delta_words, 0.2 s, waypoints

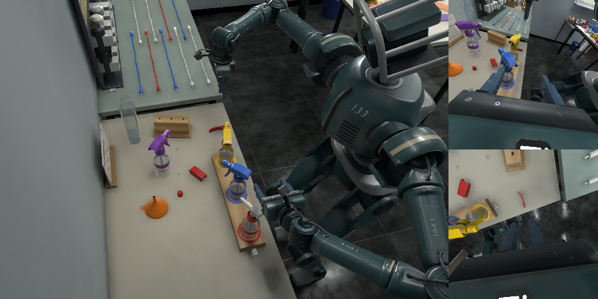R 26 848 990, 1 100 0, -12 0 99, 24. L 171 837 546, -25 37 89, 96 0 27, 73. Base. Camera 1087, 3 78 63, 100 -4 0

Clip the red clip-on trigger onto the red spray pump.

R down 50 tipaway 0 L down 1 tipnear 1 cw 1 B500500500
